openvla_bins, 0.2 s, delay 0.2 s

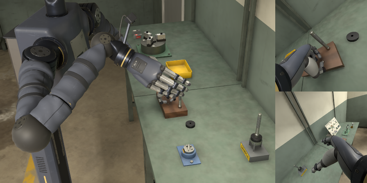R 104 -44 1042, 75 29 59, 46 42 -79, 96, tips 15 -12 123, 21 106 124, 4 106 125, -13 107 122, -28 104 102. L 148 56 1759, 12 83 54, -93 28 -23, 6, tips 17 -32 106, 18 -62 108, 7 -44 74, -10 -40 66, -22 -39 60. Base. Camera 1023, -5 -85 -53

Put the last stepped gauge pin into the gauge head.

128 128 128 128 128 128 255 128 128 128 128 128 128 128 128 128 128 128 128 128 128 128 128 134 132 128 128 128 16 128 128 128 128 128 128 128 128 128 128 128 128 128 128 128 128 128 128
